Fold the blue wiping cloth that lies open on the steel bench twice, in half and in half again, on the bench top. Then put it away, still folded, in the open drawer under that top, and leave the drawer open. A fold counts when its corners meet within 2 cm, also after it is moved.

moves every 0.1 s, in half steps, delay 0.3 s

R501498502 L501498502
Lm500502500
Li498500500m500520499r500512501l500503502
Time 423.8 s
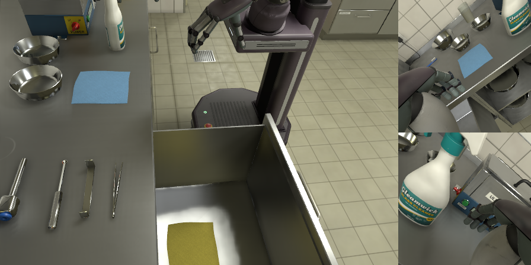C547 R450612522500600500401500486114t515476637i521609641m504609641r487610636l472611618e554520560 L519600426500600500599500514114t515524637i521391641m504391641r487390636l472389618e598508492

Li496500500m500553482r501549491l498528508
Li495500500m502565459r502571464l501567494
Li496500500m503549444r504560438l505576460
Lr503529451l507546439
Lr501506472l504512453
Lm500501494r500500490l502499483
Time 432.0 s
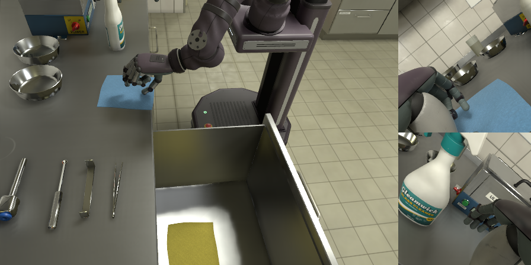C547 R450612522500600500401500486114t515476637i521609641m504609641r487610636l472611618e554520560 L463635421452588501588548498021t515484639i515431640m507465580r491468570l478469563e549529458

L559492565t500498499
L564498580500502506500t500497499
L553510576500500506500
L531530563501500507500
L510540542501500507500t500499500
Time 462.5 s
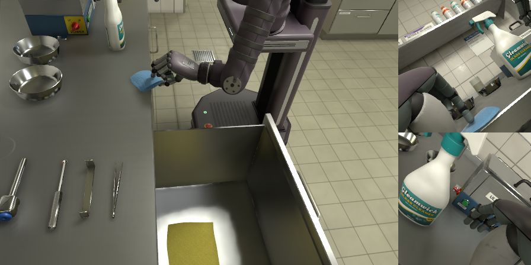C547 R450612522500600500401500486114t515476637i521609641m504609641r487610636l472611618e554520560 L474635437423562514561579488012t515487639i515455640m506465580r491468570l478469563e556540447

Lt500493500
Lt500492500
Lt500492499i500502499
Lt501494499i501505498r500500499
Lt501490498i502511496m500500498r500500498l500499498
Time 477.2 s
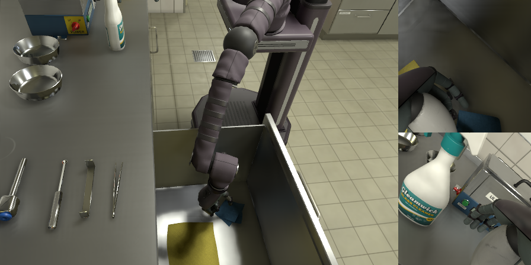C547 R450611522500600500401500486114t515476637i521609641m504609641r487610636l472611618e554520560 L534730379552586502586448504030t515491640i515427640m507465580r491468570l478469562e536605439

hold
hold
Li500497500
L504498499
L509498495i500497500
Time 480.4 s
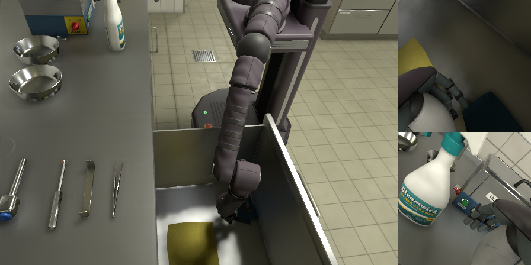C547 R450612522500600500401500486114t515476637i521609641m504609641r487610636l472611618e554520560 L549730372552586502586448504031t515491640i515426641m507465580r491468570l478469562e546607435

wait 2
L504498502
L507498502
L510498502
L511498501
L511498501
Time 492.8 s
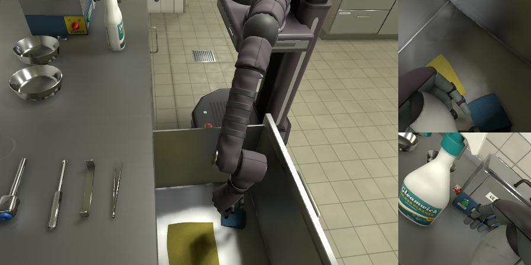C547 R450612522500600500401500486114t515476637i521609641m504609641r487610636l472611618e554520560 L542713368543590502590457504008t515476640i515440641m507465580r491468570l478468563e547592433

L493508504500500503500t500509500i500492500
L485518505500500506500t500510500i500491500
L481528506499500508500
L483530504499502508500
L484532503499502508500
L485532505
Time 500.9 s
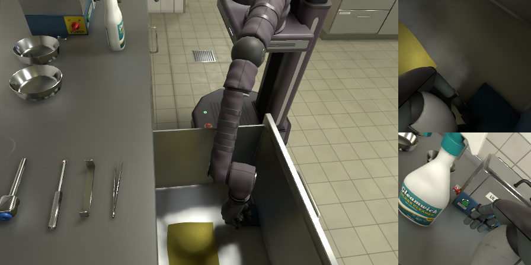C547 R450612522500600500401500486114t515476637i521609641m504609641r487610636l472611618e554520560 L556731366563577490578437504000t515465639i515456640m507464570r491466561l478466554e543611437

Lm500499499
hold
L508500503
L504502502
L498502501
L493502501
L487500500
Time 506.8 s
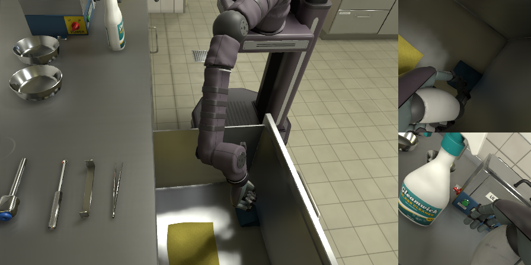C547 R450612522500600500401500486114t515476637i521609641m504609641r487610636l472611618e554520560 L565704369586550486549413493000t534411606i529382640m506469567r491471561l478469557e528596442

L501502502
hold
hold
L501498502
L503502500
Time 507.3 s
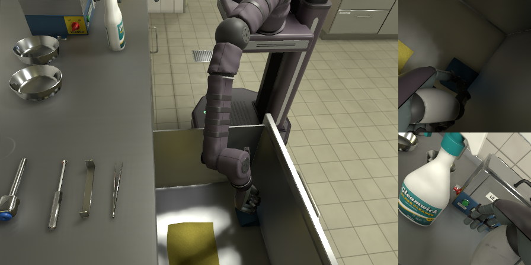C547 R450612522500600500401500486114t515476637i521609641m504609641r487610636l472611618e554520560 L569710370586550486549413493000t534411606i529382640m506469567r491471561l478469557e530600442

L503508500
L503510497
L503512497
L503510497
L503512497
L503510497
L503512497
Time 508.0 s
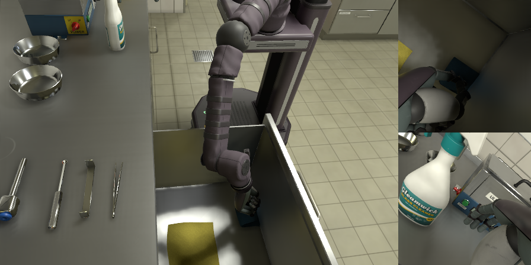C547 R450612522500600500401500486114t515476637i521609641m504609641r487610636l472611618e554520560 L569711369586550486549413493000t534411606i529382640m506469567r491471561l478469557e531602441

L504512499
L502512499
L502510499
L501512502
L501510502
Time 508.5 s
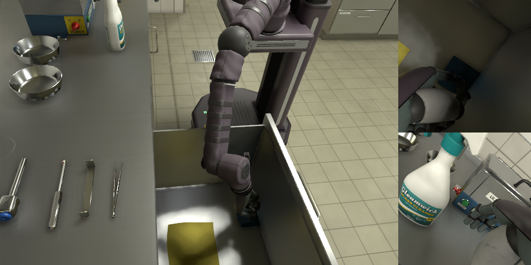C547 R450612522500600500401500486114t515476637i521609641m504609641r487610636l472611618e554520560 L570715368586550486549413493000t534411606i529382640m506469567r491471561l478469557e533607441

hold
L501496502
L504494502i500497499
Li500496499
hold
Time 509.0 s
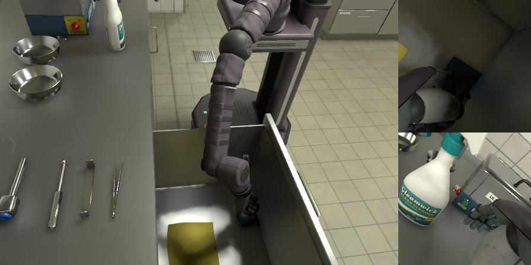C547 R450612522500600500401500486114t515476637i521609641m504609641r487610636l472611618e554520560 L569717368586550486549413493000t534411606i529385641m506469567r491471561l478469557e533609441

Li500497499
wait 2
L501494502
L501490502
L501482502i500498498
L500476503
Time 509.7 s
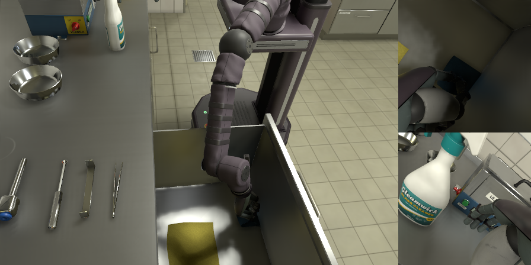C547 R450612522500600500401500486114t515476637i521609641m504609641r487610636l472611618e554520560 L570716368586550486549413493000t534411606i530383641m506469567r491471561l478469557e533608441

L498466501i500500499
L492458499501500502500i500501501
L474450494504500510500
L457444490504498520500
L447448488505498527500
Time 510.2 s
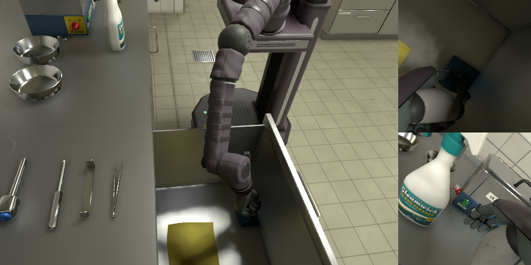C547 R450612522500600500401500486114t515476637i521609641m504609641r487610636l472611618e554520560 L569712368586550486549413493000t534411606i530381639m506469567r491471561l478469557e532604441

L448456489505498530500
L451470492505494533500
L455476491504490539500
L460482490504484541500
L468484491503484540500
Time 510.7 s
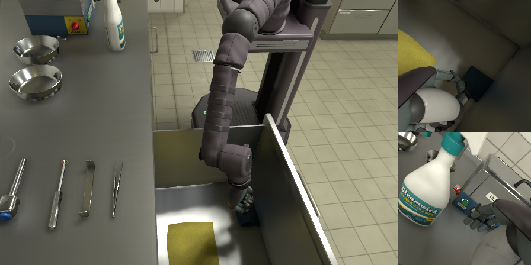C547 R450612522500600500401500486114t515476637i521609641m504609641r487610636l472611618e554520560 L558703366575565489564424490000t534411606i529382640m506469567r491471561l478469557e535591438

L479490494502488527500
hold
hold
L500498503
hold
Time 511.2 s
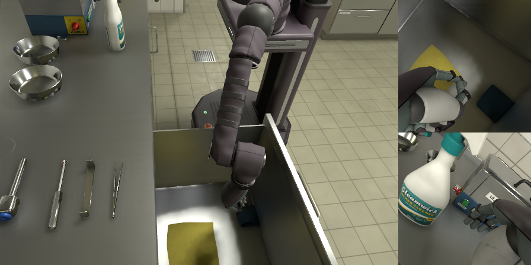C547 R450611522500600500401500486114t515476637i521609641m504609641r487610636l472611618e554520560 L551701364559581497581441496000t534411606i529382640m506469567r491471561l478469557e543587435

L500484503
L496440501500500506500
L494394500499500511500
L493364501500500516500
L494358502502500514500
L496360501502500514500e521406519
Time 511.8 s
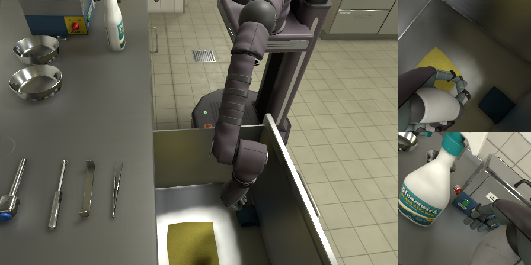C547 R450612522500600500401500486114t515476637i521609641m504609641r487610636l472611618e554520560 L550696364557582497582443496000t534411606i529382640m506469567r491471561l478469557e543584434

L496362501502500514500
L497364500502498511500
L497366500502498511500
L497368500501500510500
L498370501501500510500
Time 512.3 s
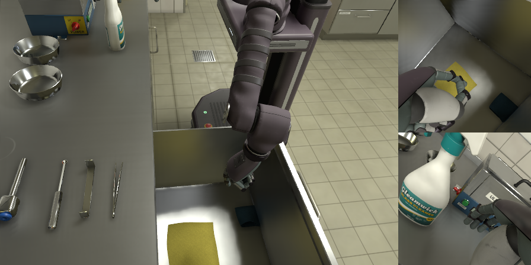C547 R450612522500600500401500486114t515476637i521609641m504609641r487610636l472611618e554520560 L548667364548588497588452495000t534411606i529382640m506469567r491471561l478469557e548560438

L500372503502500509500
L500384503502500509500
L501422502
hold
hold
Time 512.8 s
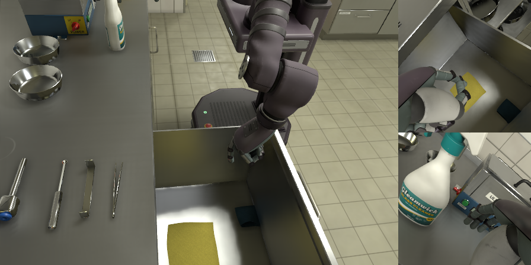C547 R450612522500600500401500486114t515476637i521609641m504609641r487610636l472611618e554520560 L547639364541591498591459495000t534411606i529382640m506469567r491471561l478469557e553545444

hold
hold
hold
hold
hold
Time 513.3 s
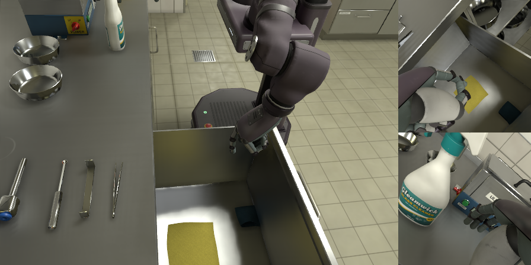C547 R450612522500600500401500486114t515476637i521609641m504609641r487610636l472611618e554520560 L547633364539592498592461495000t534411606i529382640m506469567r491471561l478469557e555542445

hold
hold
hold
hold
hold
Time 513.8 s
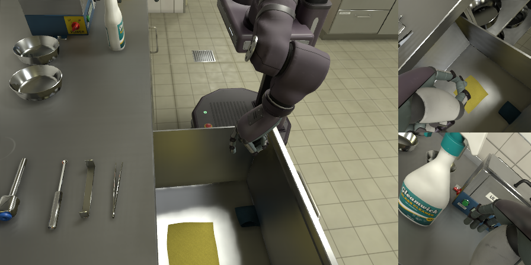C547 R450612522500600500401500486114t515476637i521609641m504609641r487610636l472611618e554520560 L547633364539592498592461495000t534411606i529382640m506469567r491471561l478469557e555542445

done
